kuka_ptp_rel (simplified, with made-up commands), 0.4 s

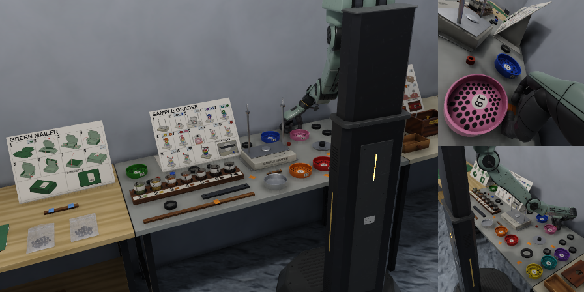R joints 17 37 38 39 -82 -103, 661 -46 -3, 1 3 -100, 22 98 3, 13, tips 22 34 128, 23 79 130, 8 53 90, -14 49 80. Torso joints 667. Base. Camera -1335 847 957, 88 -21 -42, -26 -96 -6

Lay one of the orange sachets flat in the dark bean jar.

PTP_REL {A1 -0.01, A2 -0.15, A3 0.34, A4 -0.03, A5 -0.12, A6 0.12}
GRIP(7.5)
SET_thumb({thumb_x 0.4, thumb_y 1.7, thumb_z 0.1})
SET_index({index_x 0.4, index_y -5.7, index_z 0.0})
